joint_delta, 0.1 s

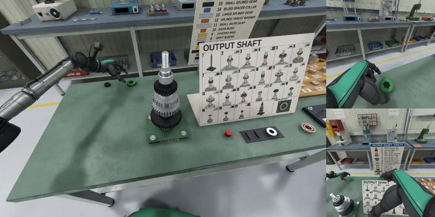R joints 125 69 -61 93 -71 86 -132, 502 -258 461, 0 61 -79, 100 0 0, 96, tips 15 -12 123, 21 106 124, 4 106 125, -13 107 122, -28 104 102. L joints 74 46 -55 61 91 -45 21, 730 282 58, 9 -61 -79, -99 -15 1, 42, tips 15 -8 125, 15 -86 125, 7 -44 74, -10 -40 66, -22 -39 60. Torso joints 155. Base. Camera 192 10 430, 66 9 -75, 11 -99 -3

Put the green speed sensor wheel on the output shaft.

R500500500500501500500500t500500500 L487487504479500518484499t500500500i500500500m500500500r500500500l500500500 B500500500
